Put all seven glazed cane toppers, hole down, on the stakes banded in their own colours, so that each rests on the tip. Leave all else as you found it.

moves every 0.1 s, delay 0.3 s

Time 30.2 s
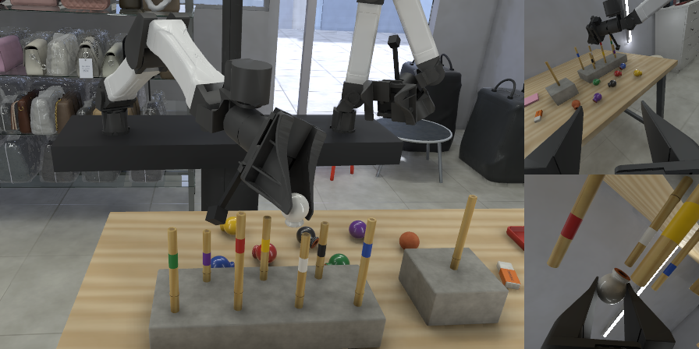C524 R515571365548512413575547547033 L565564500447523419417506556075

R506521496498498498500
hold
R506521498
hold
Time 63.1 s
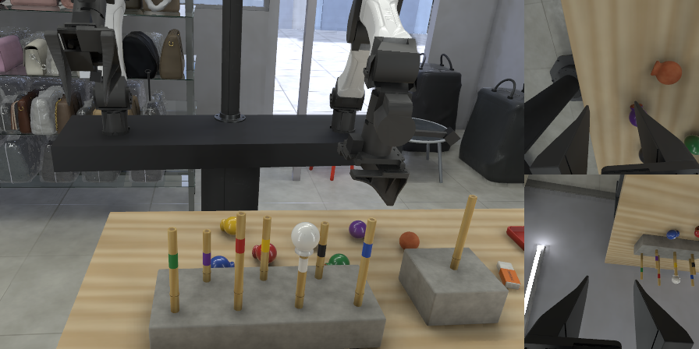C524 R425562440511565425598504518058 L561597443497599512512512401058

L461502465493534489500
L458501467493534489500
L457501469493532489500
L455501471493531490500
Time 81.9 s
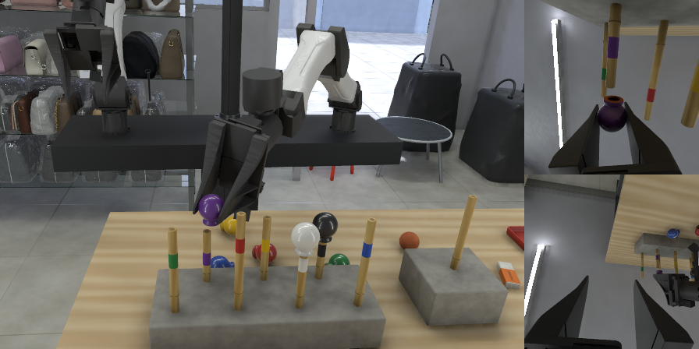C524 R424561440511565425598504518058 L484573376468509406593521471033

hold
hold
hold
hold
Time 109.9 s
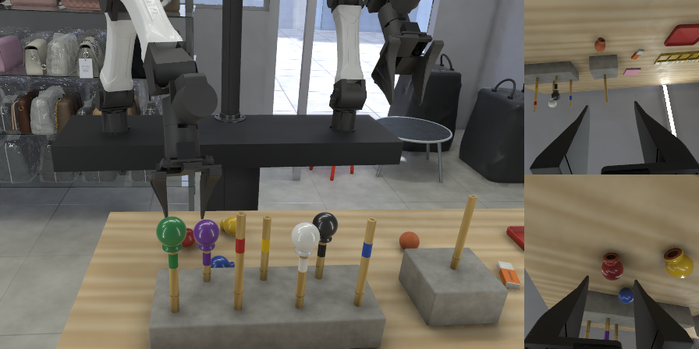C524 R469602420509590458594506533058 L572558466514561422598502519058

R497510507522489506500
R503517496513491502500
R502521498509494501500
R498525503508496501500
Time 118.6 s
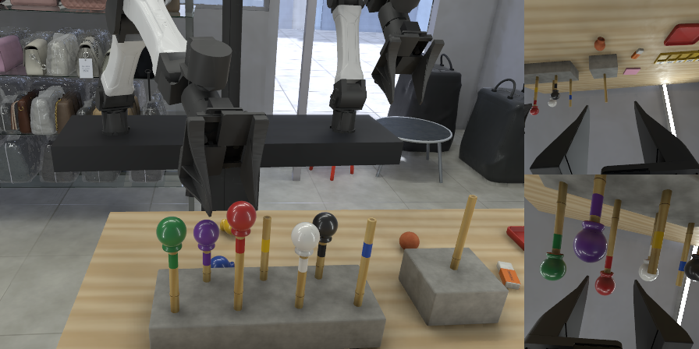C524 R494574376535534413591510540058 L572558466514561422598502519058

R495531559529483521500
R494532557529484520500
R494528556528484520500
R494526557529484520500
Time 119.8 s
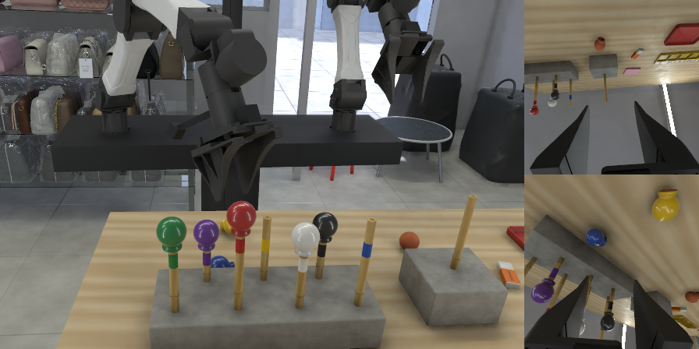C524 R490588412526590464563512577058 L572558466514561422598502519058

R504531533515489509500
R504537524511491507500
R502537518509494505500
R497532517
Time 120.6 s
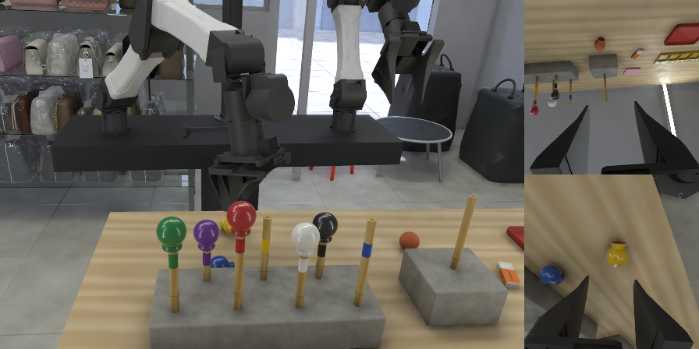C524 R490599428512599491547502588058 L572558466514561422598502519058

R505520502502498499500
R505535502503498498500
R505546502
R503553503504498499500
R501553505505498501500
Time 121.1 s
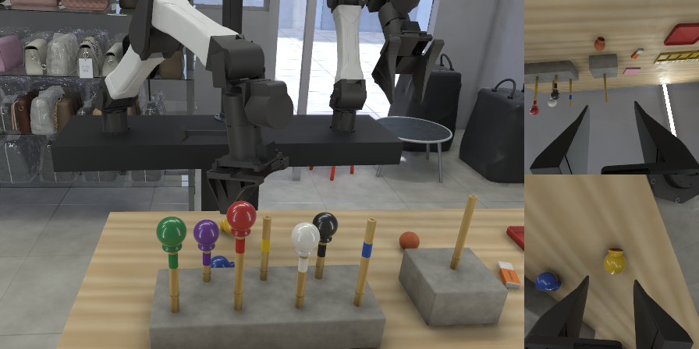C524 R490600429511599492547502588058 L572558466514561422598502519058

R499545506505498501500
R499534505
hold
hold
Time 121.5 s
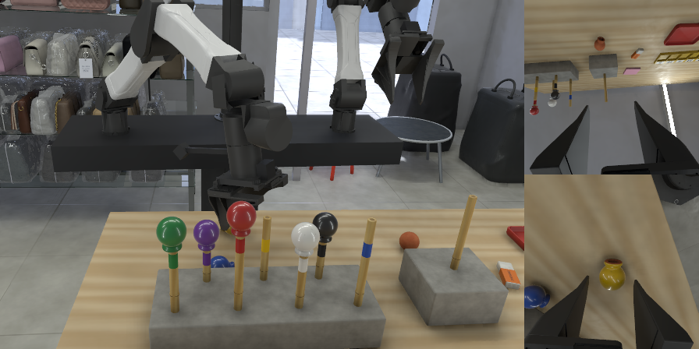C524 R490610430511599495547500588058 L572558466514561422598502519058

R501514502502499500460
R500513503502499500460
R499513504502499500460
R499513504503499500466
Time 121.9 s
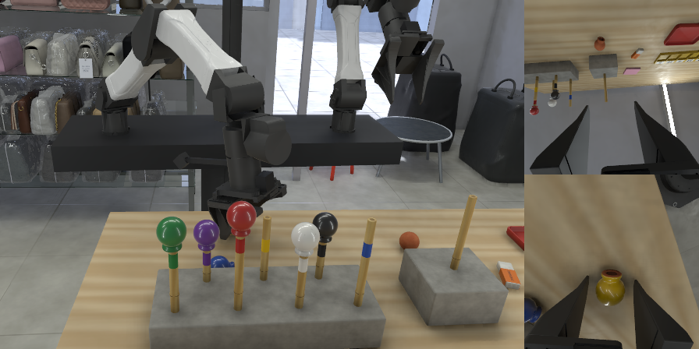C524 R490613430511599496546499589058 L572558466514561422598502519058

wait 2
R500489500501500500500
R502468494498502498500
R508453482492504494500
R516441468484506489500
R520436458478509484500
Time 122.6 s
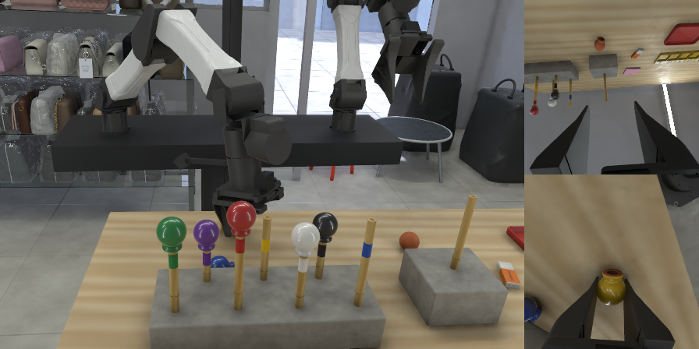C524 R490614430511599496546499589033 L572558466514561422598502519058

R519434453474512481500
R518435448471514479500
R515440446470516478500
R511448449471517479500
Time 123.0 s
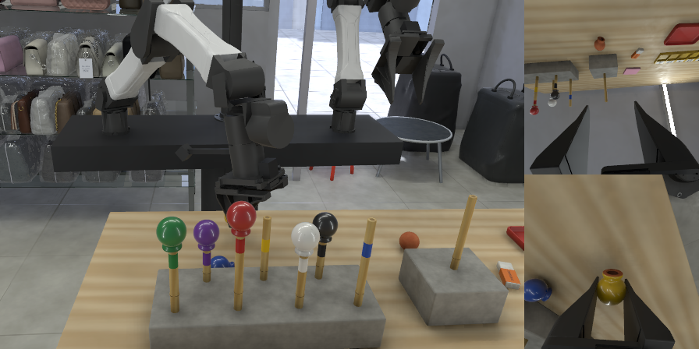C524 R492606426516598489549502587033 L572558466514561422598502519058

R510453450472517479500
R510454450472517478500
R510451449471517477500
R510446449469518476500
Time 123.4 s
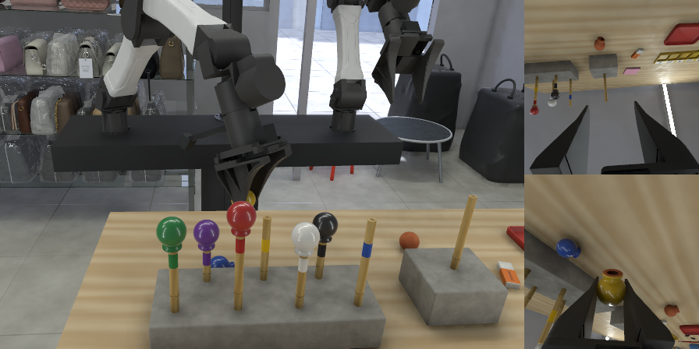C524 R496593416530590467559510580033 L572558466514561422598502519058

R510443449468518475500
R509441449468518475500
R508442451468518475500
R506442452468518475500
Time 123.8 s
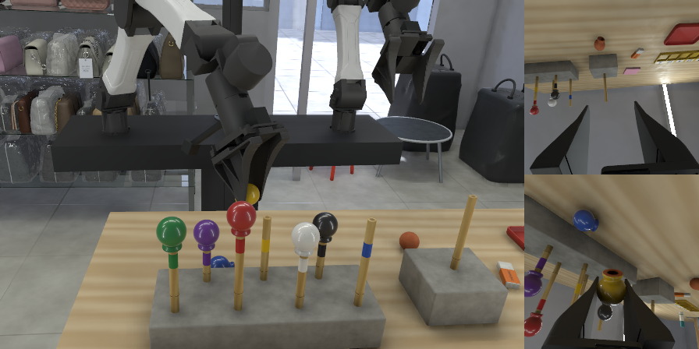C524 R498587407537577448570513570033 L572558466514561422598502519058

R505444453468518475500
R504453454469519476500
R504461454470519476500
R505459456471518476500
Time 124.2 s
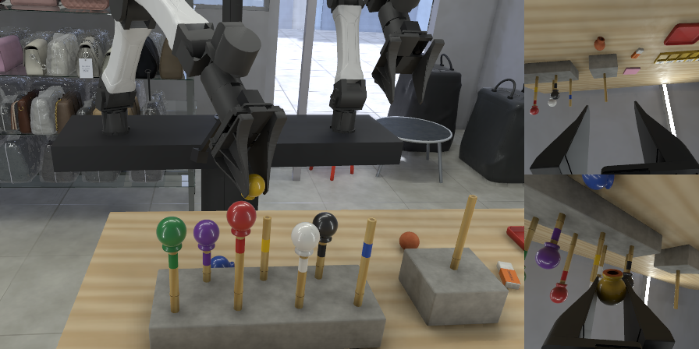C524 R500579397541557429581513557033 L572558466514561422598502519058

R507459459472516477500
R508466463475514479500 L500495501
R508478468479512483500
R508493472485510487500
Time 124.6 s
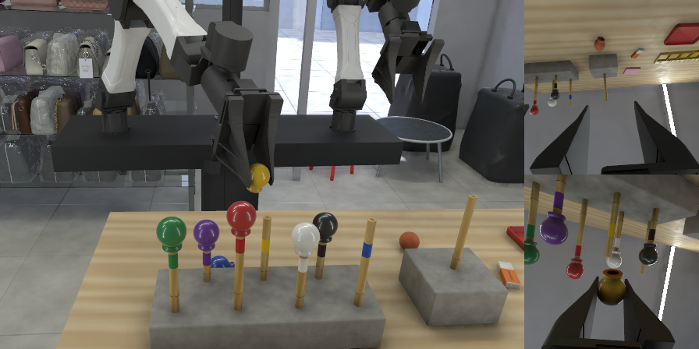C524 R502570388539533414589509544033 L572558466514561422598502519058

R509501475488508490500
R510505477
R510505480
R508502485
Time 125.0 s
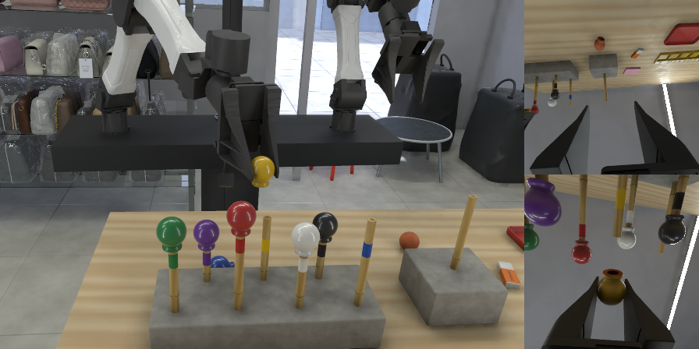C524 R504567381534515407594503535033 L572558466514561422598502519058

hold
hold
hold
R504490494496501496500
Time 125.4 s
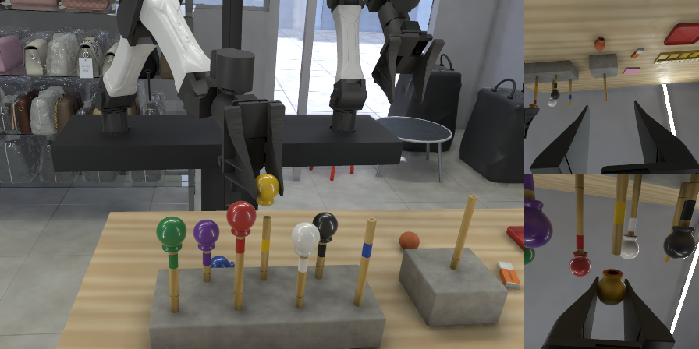C524 R506571376531511406595502532033 L572558466514561422598502519058

hold
hold
R503503497499500499500
R502511499501500500500
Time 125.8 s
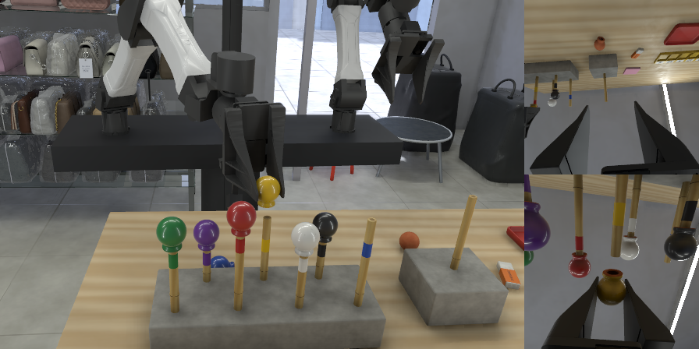C524 R506570376531510406595501532033 L572558466514560422598502519058

R502516499501500501500
R502519499502500501500
R502523499502500502500
R502525498503500502500
R502526498
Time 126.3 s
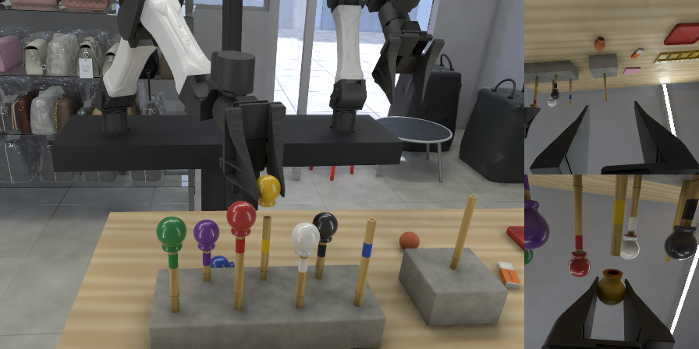C524 R506570376531510406595501532033 L572558466514560422598502519058

R502525498
R503524497500500500500
R504524495499500499500
R503528495
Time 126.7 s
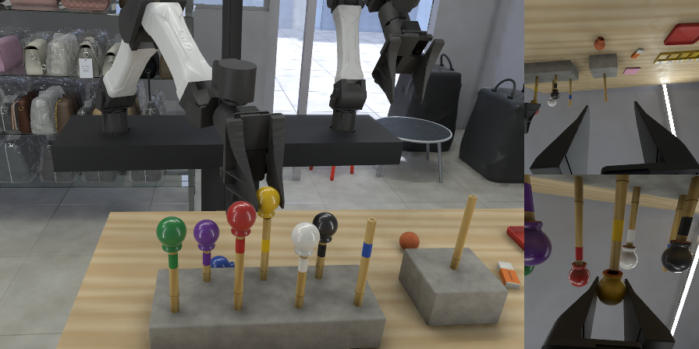C524 R506575376531513406595502532033 L572558466514560422598502519058

R502530496
hold
hold
hold
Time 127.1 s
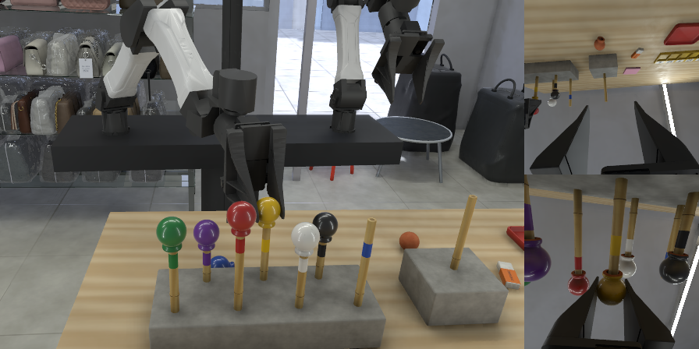C524 R506580375531513406595503532033 L572558466514560422598502519058

R501499497498500499508
R501491497498500498518
R501489497
hold
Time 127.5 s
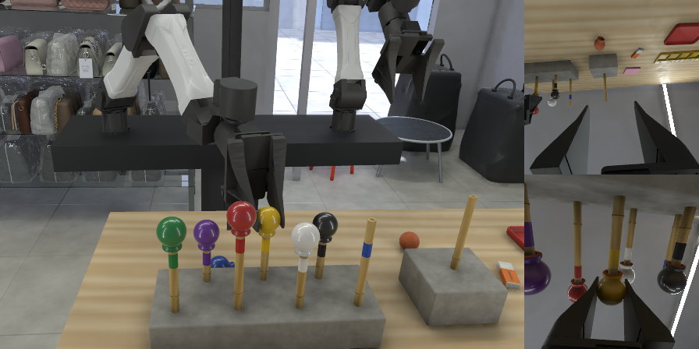C524 R506581375531512406595502532033 L572558466514560422598502519058

R501489498
R500490500499500499500
R493494514504502501500
R485499530510503503500
R476507543517505506500
R470512551524506508500
R472510546528507507500
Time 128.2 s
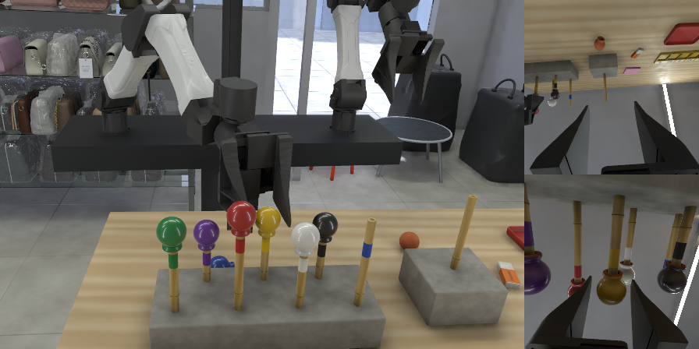C524 R506581375531512406595502532051 L572558466514560422598502519058

R474513539530508507514
R474526535533508508500
R473540534536509510500
R473539531537509510500
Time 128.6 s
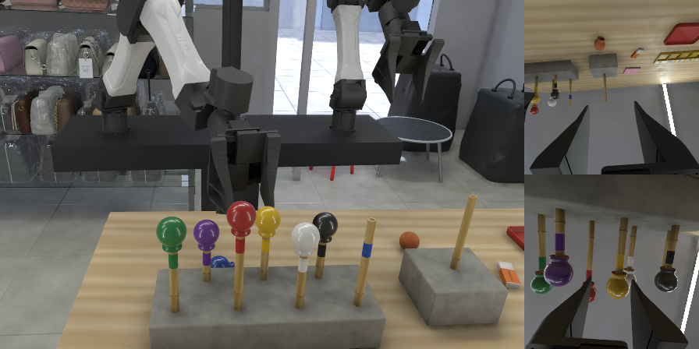C524 R500584384528527408595504530051 L572558466514560422598502519058

R473533528536510509500
R475531523533510507500
R476535519530509506500
R481542513524507504500
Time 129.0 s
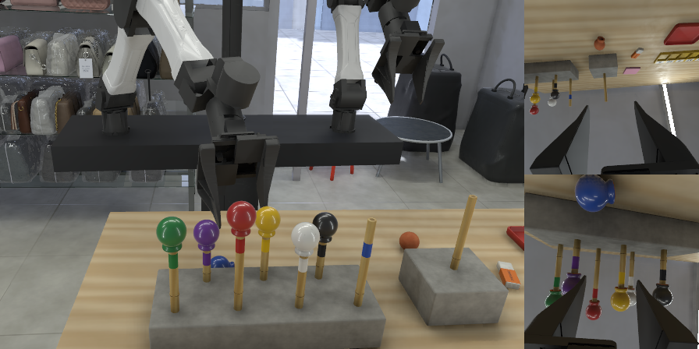C524 R495590391520551416597504525065 L572558466514560422598502519058

R486544508518505503500
R489548509515504503500
R490549512512502503500
R492540511
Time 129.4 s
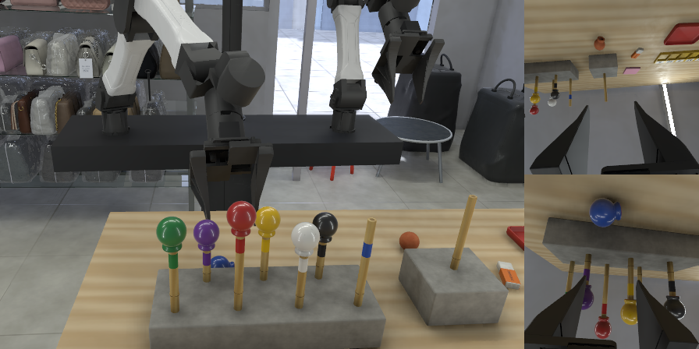C524 R491592393512567427598503519065 L572558466514560422598502519058

R495529509507501502500
hold
R496518506
R496519506
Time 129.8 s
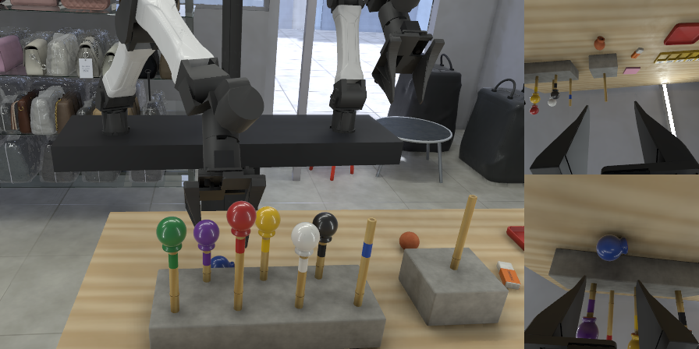C524 R488602395507575434598505517065 L572558466514560422598502519058

R495524504503501501500
R495530502502502501500
R494539501
R493547502
R492549503502502502500
R491546505503502502500
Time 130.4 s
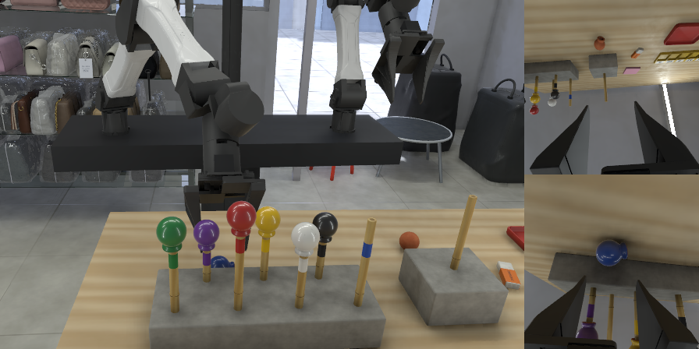C524 R488603395507575434598505517065 L572558466514560422598502519058

hold
R494525501
hold
R496515499500502500460
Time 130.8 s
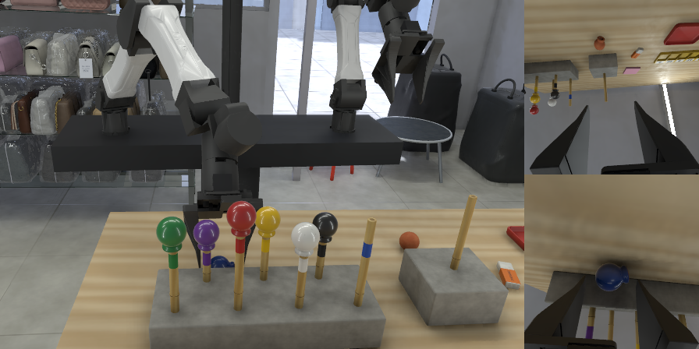C524 R487612396506576436598506516065 L572557466514560422598502519058

R495515500501502501460
R494516501501502501460
R494516502502502501460
hold
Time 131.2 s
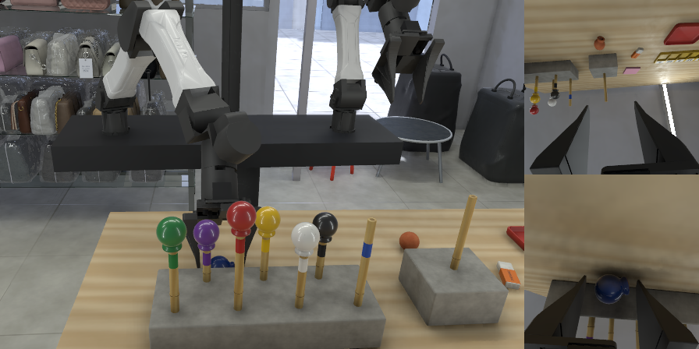C524 R487614396506576435598506516061 L572557466514560422598502519058

hold
R501492500500499500500
R509472499499495498500
R521467506498488497500
R534466515497480497500
R545467525497473497500
R556470535497468497500
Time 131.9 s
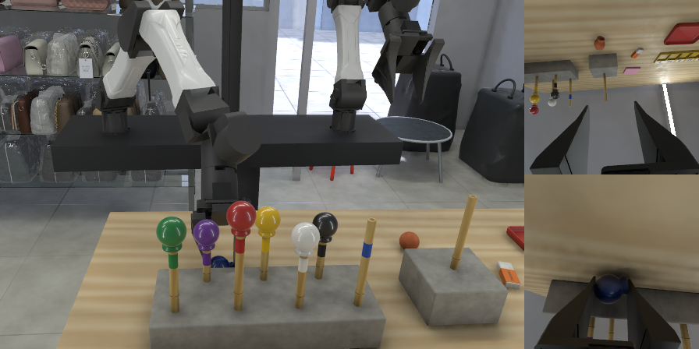C524 R487614396506576435598506517041 L572557466514560422598502519058

R561477543498466497500
R561486546499465497500
R557490545499467497500
R551490543499469497500
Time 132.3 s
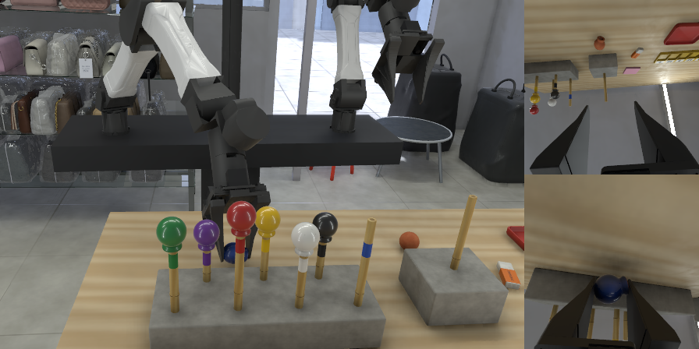C524 R495609402518576438594505534041 L572557466514560422598502519058

R547488539498472497500
R546484535498474497500
R545483530497476496500
R544484526497477495500
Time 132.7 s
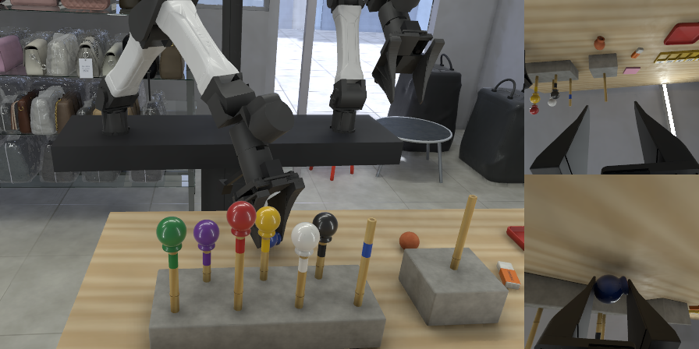C524 R508611416533578447581504558041 L572557466514560422598502519058

R542488521496480495500
R539492516496482495500
R532502513497486496500
R523512512498489497500
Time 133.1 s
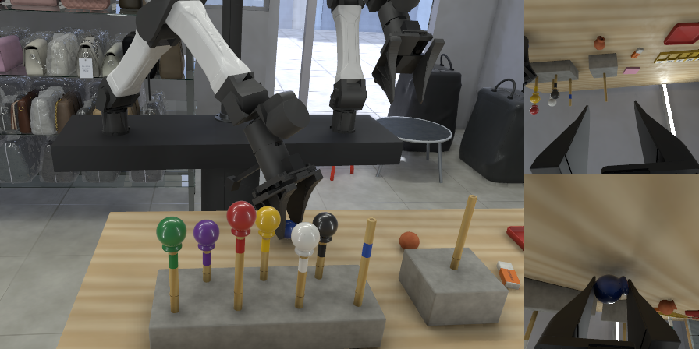C524 R517612426543579456569504573041 L572557466514560422598502519058

R515520509499492499500
R508526508501494500500
R504525506
R502521505
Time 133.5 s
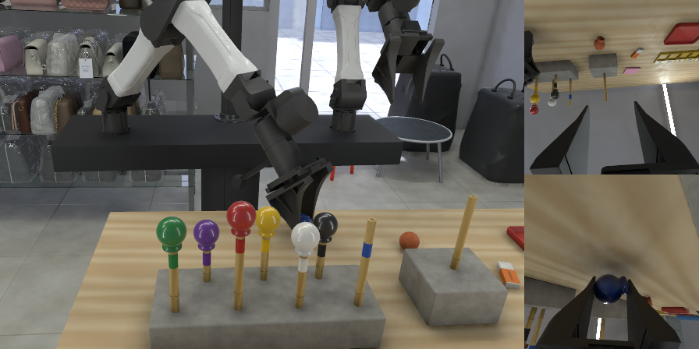C524 R524611431549578460560503580041 L572557466514560422598502519058

hold
hold
R501506501500499500507
R501497498500500499525 L499496501500501499500
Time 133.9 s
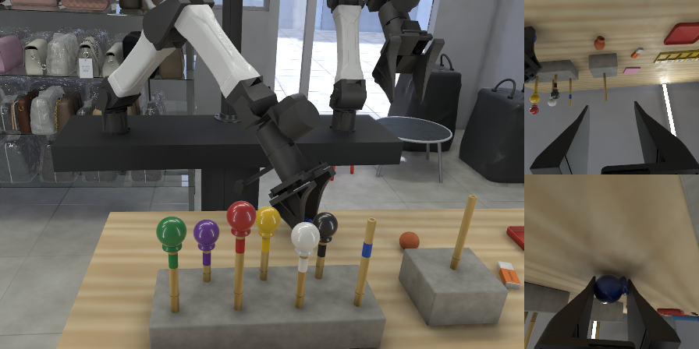C524 R525614432550577461558503581041 L572557466514560422598502519058

R501495497 L496499496504502498500
R500492498 L491503491509504497500
R495481499500502500500 L480514484515508496500
R488466500500504501500 L467525478520512495500
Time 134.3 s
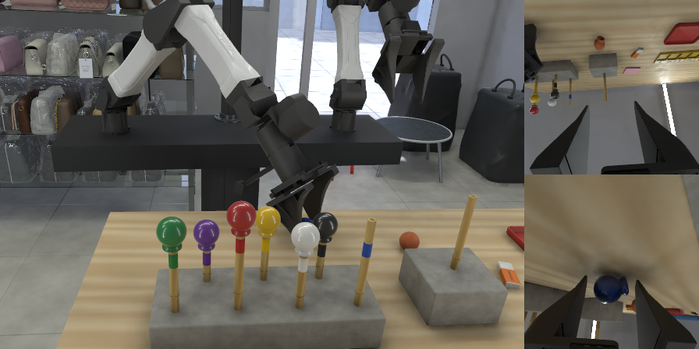C524 R525614431550577461558503581066 L572557466514560422598502519058

R477448498498508498500 L457536476524516494500
R466430495494513495500 L453543478527518494500
R449425495492516494500 L451544479528519495500
R432433498493519495492 L452542480528520495500
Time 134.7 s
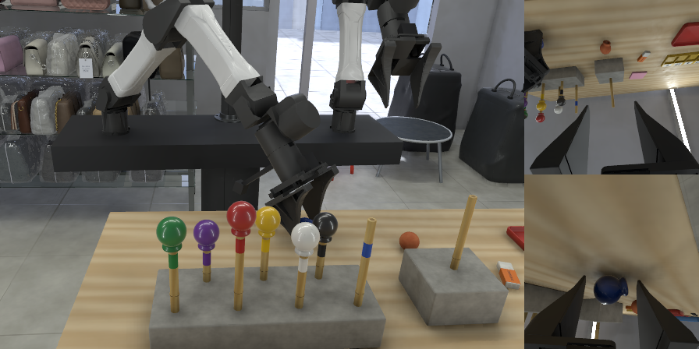C524 R524614431549578461559503581066 L567560461510567427599499513058

R420449502494521497500 L453541481527520496500
R413464509496521499500 L453541483528520496500
R410474515499521501500 L452543484529520496500
R410476518500520501500 L451544486530521495500
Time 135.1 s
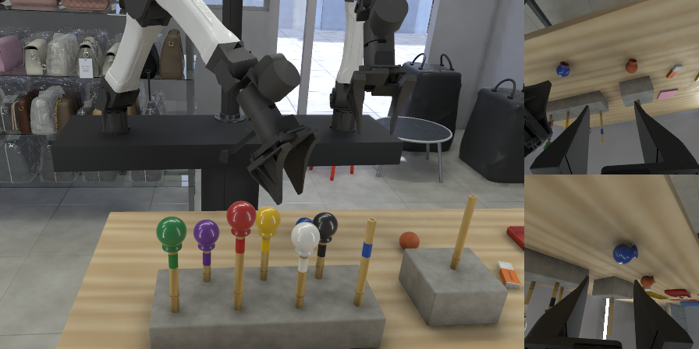C524 R512596431548574453567504574058 L554572453501582443600495496058

R411471518499519501500 L451544485529521495500
R411467519499519500500 L452544485528520495500
R411467522499518501500 L456542485524518496500
R413469524500516501500 L461541483519516497500
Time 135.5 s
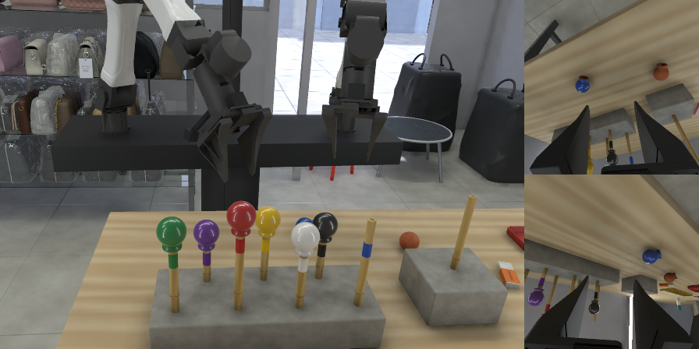C524 R489589434539574445578505562058 L542582444496593463598496479058

R414472526501516501500 L466540480512512499500
R414474526502515501500 L471540480507509500500
R416474526502515500500 L480538491506507500500
R419472524501514499500 L488534502506505499500
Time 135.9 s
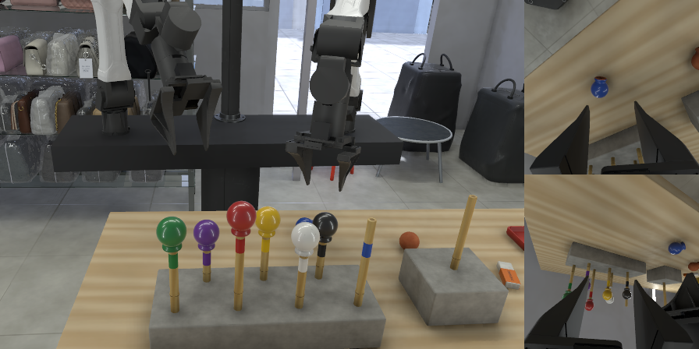C524 R466579437532571437587505549058 L529592435494598479593498464058

R426468520499513499500 L494526509506504499500
R434465515498512498500
R444470510497511498500 L497513507
R454474506498509499500
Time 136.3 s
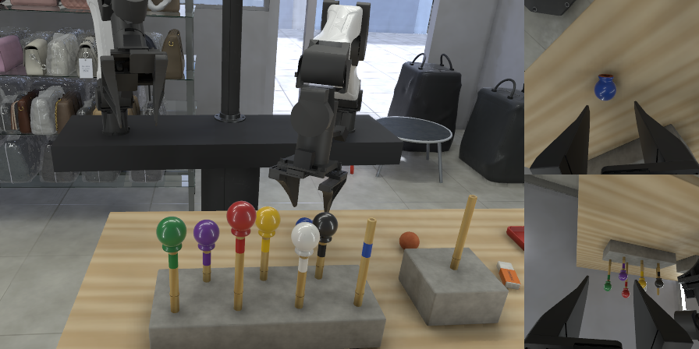C524 R444568439521567429594505533058 L525601432493599484591500459058

R469479503498506499500
hold
hold
hold
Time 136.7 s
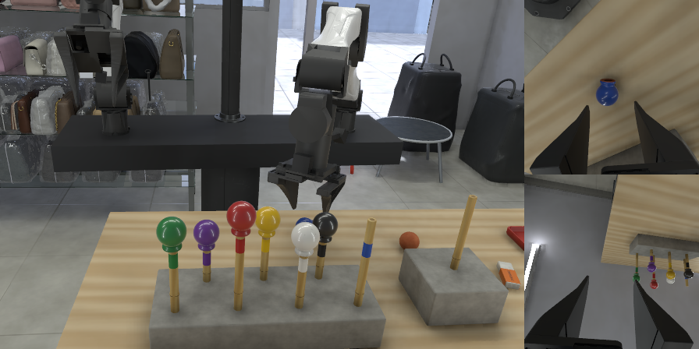C524 R427562441512565425598504519058 L525602432494599485591500459058

L493521502502501503500
L489531501502500505500
L489540501502499505500
L491544502
